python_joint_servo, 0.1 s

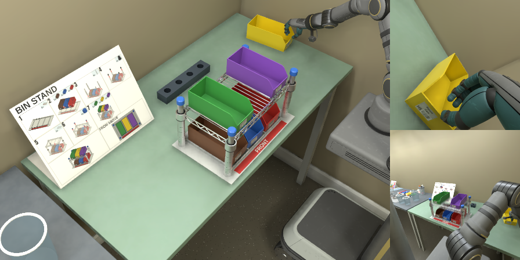R joints 34 43 4 93 106 20 -139, 595 -235 67, 28 -16 -94, 96 11 27, 16, tips 13 25 104, 18 53 105, 3 54 106. Torso joints 580. Base. Camera -101 1189 1146, 44 -50 -74, -75 -66 1
arm.servo_j([0.588, 0.757, 0.064, 1.616, 1.848, 0.351, -2.424])
arm.gripper.move(0.016)
arm.move_thumb(0.013, 0.025, 0.104)
arm.move_index(0.018, 0.053, 0.105)
arm.move_middle(0.003, 0.054, 0.106)
torso.move(0.580)
base.move(0.000, 0.000, 0.000)

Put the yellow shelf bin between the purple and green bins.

arm.servo_j([0.570, 0.818, 0.042, 1.603, 1.970, 0.373, -2.549])
arm.move_index(0.018, 0.054, 0.105)
